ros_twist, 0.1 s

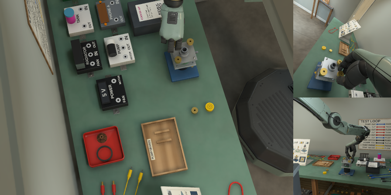R 544 -391 153, 0 0 -100, 62 78 0, 16, tips 20 38 148, 31 73 150, 8 73 149, -14 52 67. Base. Camera 1046 186 1591, -20 -29 -94, -84 54 1

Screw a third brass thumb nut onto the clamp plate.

twist: {linear: {x: 0.000, y: -0.001, z: -0.013}, angular: {x: 0.00, y: 0.00, z: 0.00}}
gripper: {position: 0.001}
thumb: {thumb_x: 0.000, thumb_y: 0.000, thumb_z: 0.000}
index: {index_x: 0.000, index_y: 0.000, index_z: 0.000}
middle: {middle_x: 0.000, middle_y: 0.000, middle_z: 0.000}
ring: {ring_x: 0.000, ring_y: 0.000, ring_z: 0.000}
cmd_vel: {linear: {x: 0.000, y: 0.000}, angular: {z: 0.00}}
